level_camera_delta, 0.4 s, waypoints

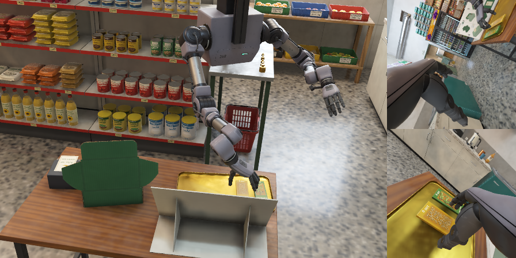R 249 1086 1368, 0 100 0, 100 0 -3, 84, tips 15 -3 124, 25 96 126, 5 97 125, -15 96 122, -38 94 107. L 704 914 1712, 35 78 -51, 37 38 85, 96, tips 15 12 123, 26 -105 124, 5 -106 125, -16 -106 122, -40 -102 103. Base. Camera 1137, 2 52 86, 100 -4 0

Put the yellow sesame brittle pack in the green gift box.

R500518502501502499478t500513500i499489500m500488500r501488500l503489502 L500500500 B500500500
